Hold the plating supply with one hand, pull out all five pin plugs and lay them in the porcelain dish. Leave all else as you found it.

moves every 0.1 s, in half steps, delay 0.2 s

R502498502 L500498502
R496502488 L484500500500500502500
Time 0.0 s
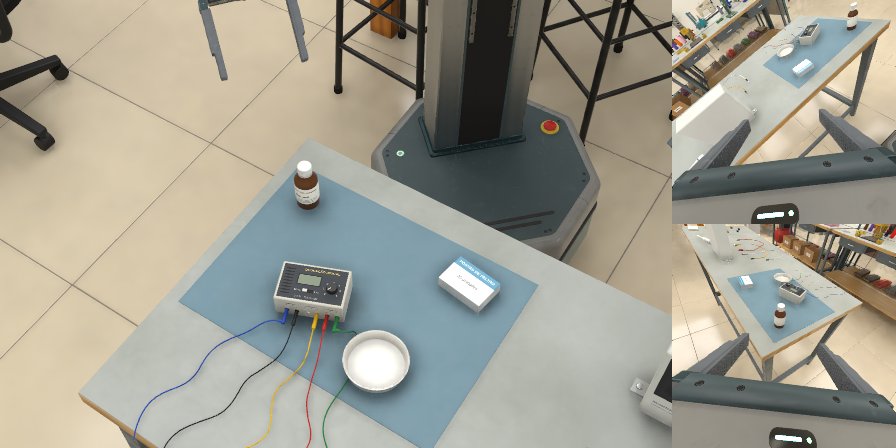C553 R458773536521559422403501475128e447793648 L621766465434561456463526589128e687787548

R489508465 L458504500501500504500
R481516434 L427508496501498508500
R474524409 L400512493500498512500
R467528391 L384514491500498514500
R465528386 L378514492500498514500
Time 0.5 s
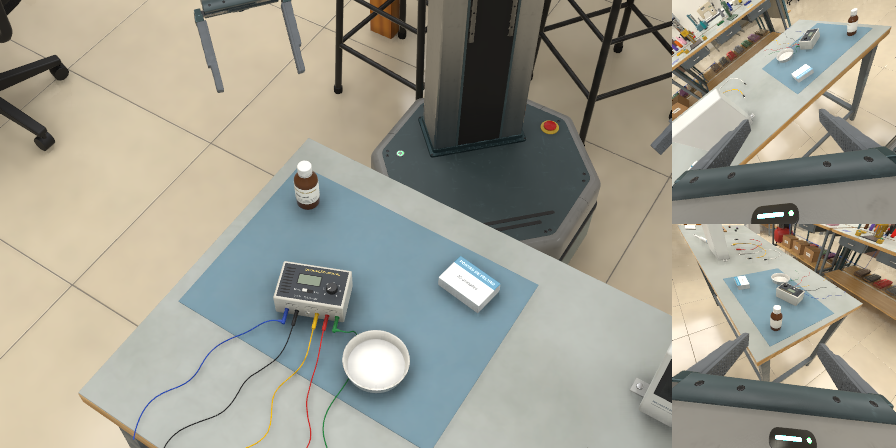C553 R455776526521559422403501475128e443793641 L610767464432559455462524589128e680789546

R466528381500502500500 L378514492500498514500
R468528381502502500500 L380514492500498514500
R472526379e458470413 L380512492500498514500
R476524378 L380512492500498514500
R483520385503502496500 L378514494500498514500
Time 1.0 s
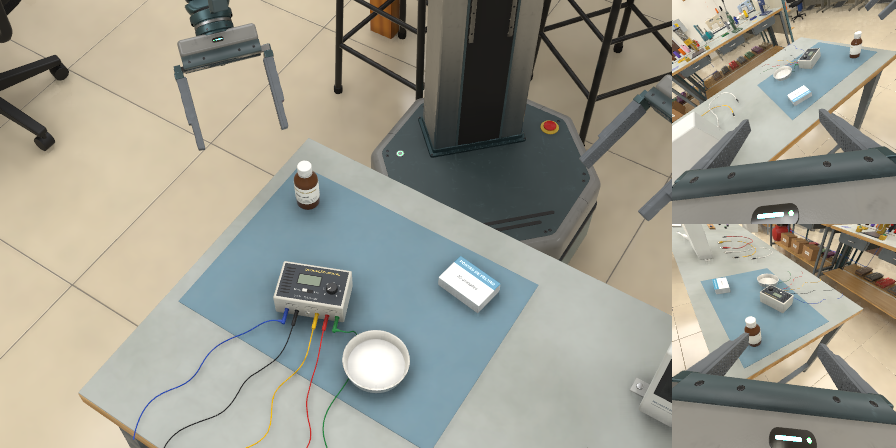C553 R448783499522560423403502475128e434789622 L583771461427552455458519589128e662796544

R489518399511504490500 L378512494500498514474
R494514412518506483500 L378512492500498514500
R500512423525506478500 L380512492500498514460
R507510429531506474500 L380514492502498514475e414508505
R509508430533506471500 L380512492500498514463e414504505
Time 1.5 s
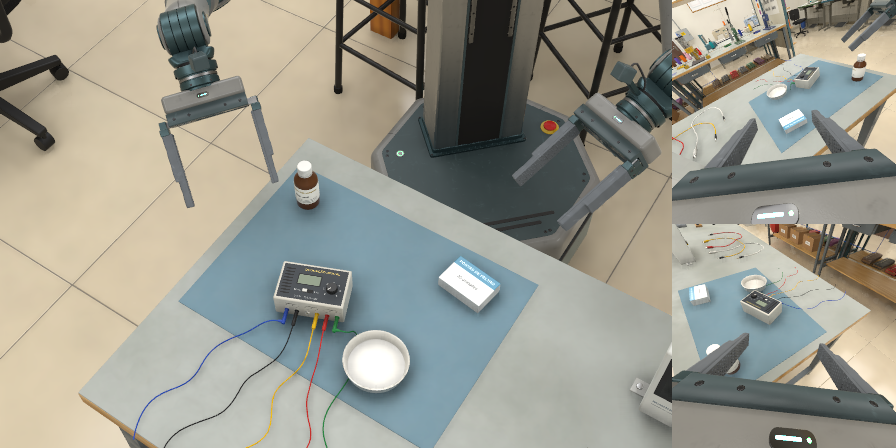C553 R445787479524564427403511477128e427782606 L559774459423545454456515588089e646799544

R509504434531506474500 L386512493500498512500e418502507
R510502442529506476500 L396510494500498512500e423502510
R511500448527506478500 L406508494500498512475e429498509
R511498458522506481500e491414433 L421506496499498510500e439498508
R505496465518506483500e500446441 L433506497501498508500e448496507
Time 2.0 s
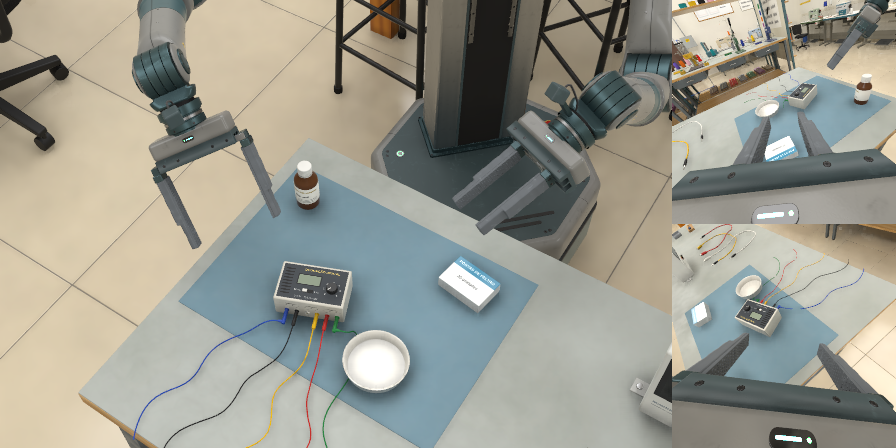C553 R447790464536574443407534486128e420762586 L533777457420538454454509588037e628801546

R504498471516506486500e513490444 L441506498501498506500e466492501
R506498473514504486500e526526436 L445504499501498506500e483486492
R509498479511502490500e527534446 L460502499e504484485
Le523482479
L496498501498500502500e537480477
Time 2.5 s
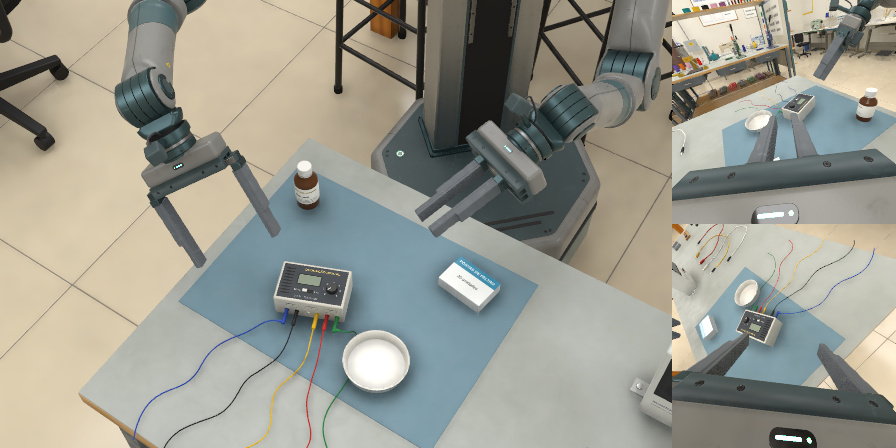C553 R448791456543577453412547495128e421753573 L518779456419534453452506588026e618799546

R504496497504502497500 L490500501498500502474e528482480
R506496481511504490500e529528448 L462502499499500506500e490482489
R509500462518504483500e549536413 L433508497501500508500e453486498
R515502450523504479500 L410508494501498510500e443476495
R519502443527506478500 L400510493502498512500e450462485
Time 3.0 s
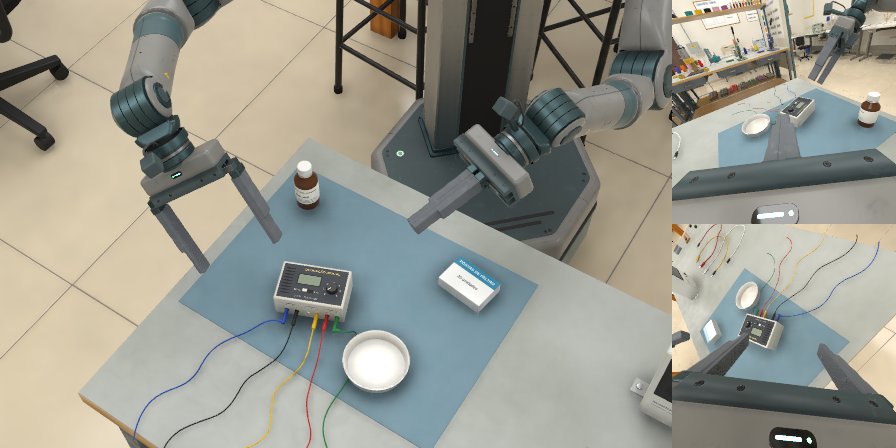C553 R449790453546577456414551499128e424757567 L513780455418531452451505587000e622796543

R519498443529506478500 L402508495500498512500e460452475
R519496447527506478500 L417506497499498510500e468450472
R517496457522504483500 L447502499e477462481
R513496476513502490500
L494498503500500502500
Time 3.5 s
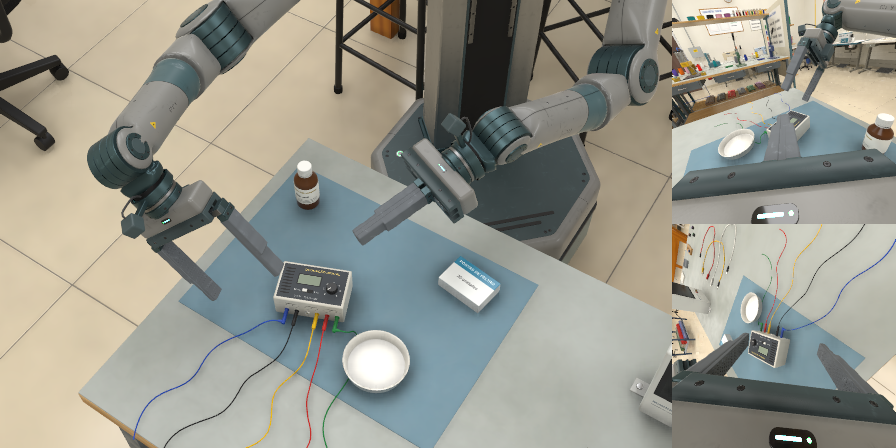C553 R452791440559575470425564514128e439758542 L492782453416525452450501587000e613789539

L501496504
hold
hold
hold
R503496504
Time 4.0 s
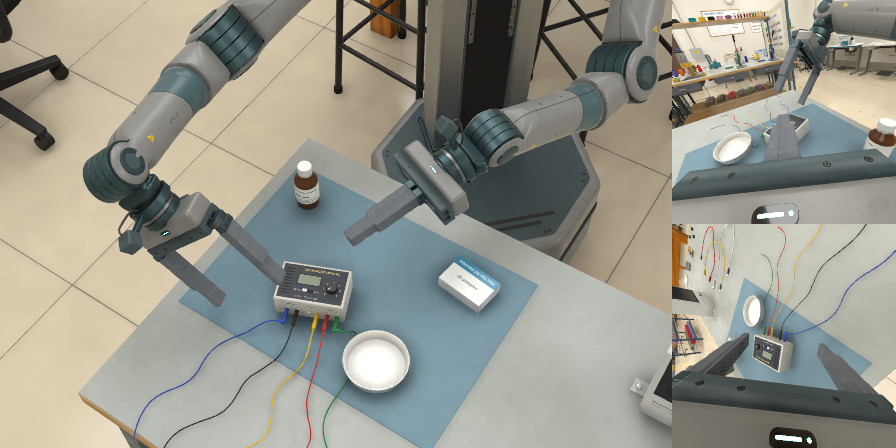C553 R453791437561575473427566517128e444755534 L491783453416524451450500587000e611786539

R505494505 L505494505
R505494507
hold
hold
hold
R504500501500500500460 L496508499498500502500e497492494
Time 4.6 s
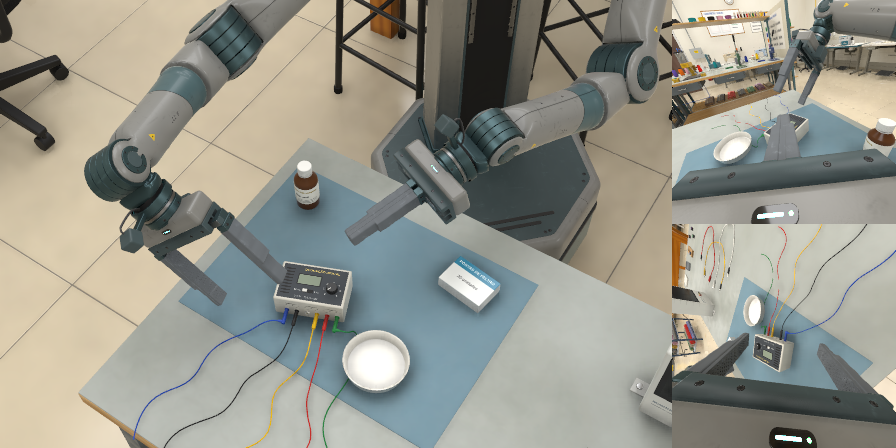C553 R454791438561575473426566517128e444755535 L491782453416525452450500587000e612787539

R506502501500500500460 L487518494497498504500e493490495
R510508499500500500460 L483528490497498506500e491484491
R512512496500500500460 L481530490497498506500e490480489
R514516496500500500460 L481530490497500506500e489476489
R518518496500500500460 L481530492497500504500e486472488
R518520496500500500468 L483530492
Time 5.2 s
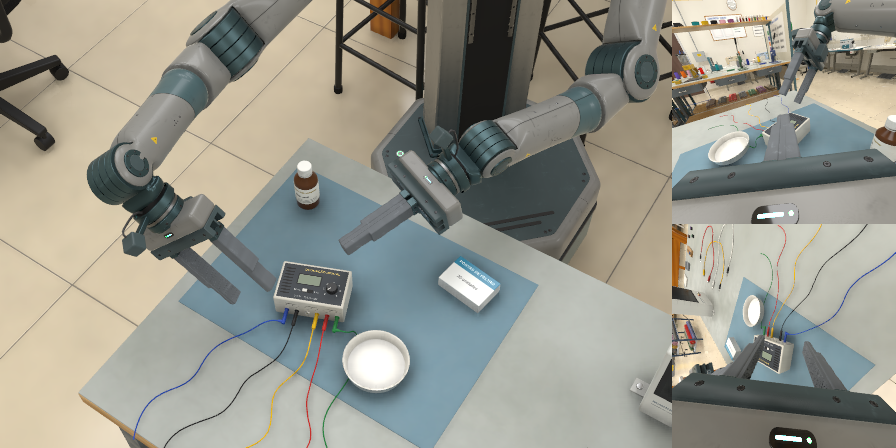C553 R455793437561575473427566517046e445756534 L487787451416521450449500586000e611784537

R519522493 L485530494498500502500
R517522494 L488530498e486468486
R517520494 L494526499e492468485
R516516496 L500526502500500498500e494476489
R514512498 L504524503501500496500e495486495
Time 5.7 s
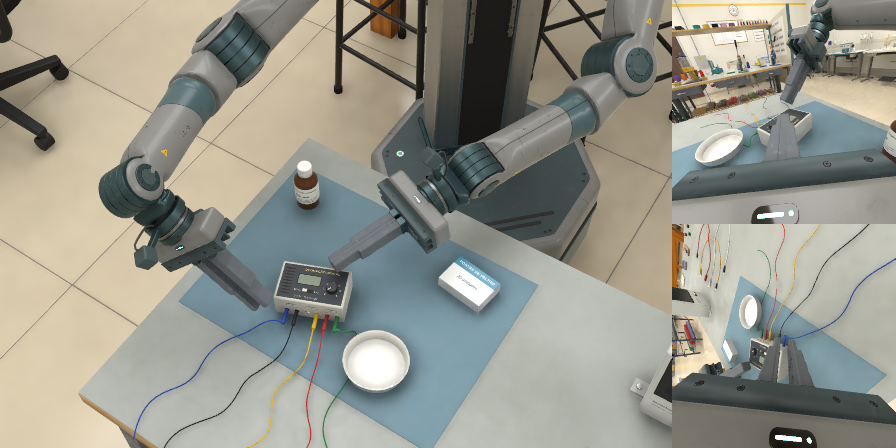C553 R458798435561575473427566517014e446758533 L484794449415518450449500586000e608780535

R510508499 L507528507e496494499
R506508499 L507536507505500493500e496498501
R504506497 L507538505e496498501
Le496500501
hold
